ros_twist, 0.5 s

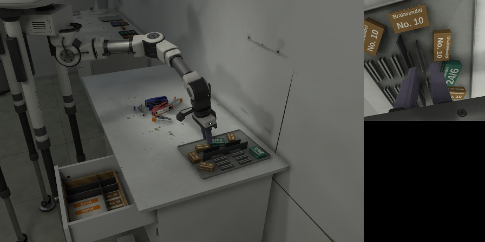R 838 -231 225, 18 11 -98, -51 86 1, 18. Base. Camera 843 -1331 942, -8 86 -50, 100 9 0

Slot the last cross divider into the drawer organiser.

twist: {linear: {x: 0.110, y: 0.009, z: -0.024}, angular: {x: -0.15, y: 0.28, z: 0.00}}
gripper: {position: 0.018}
cmd_vel: {linear: {x: 0.000, y: 0.000}, angular: {z: 0.000}}
